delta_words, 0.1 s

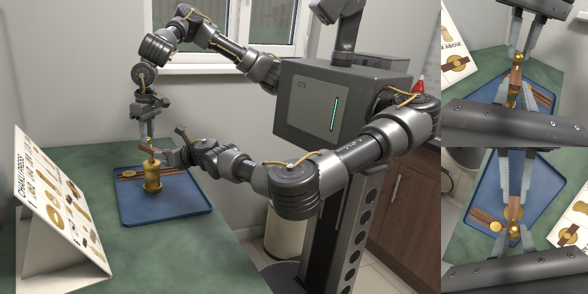R -222 379 975, 0 100 -1, -38 0 -93, 24. L -170 420 938, -75 29 59, 62 0 79, 23. Camera 577, 2 38 92, 100 -5 0

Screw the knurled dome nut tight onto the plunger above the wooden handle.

R right 11 down 5 near 5 close 10 L down 1 tipaway 0 close 10
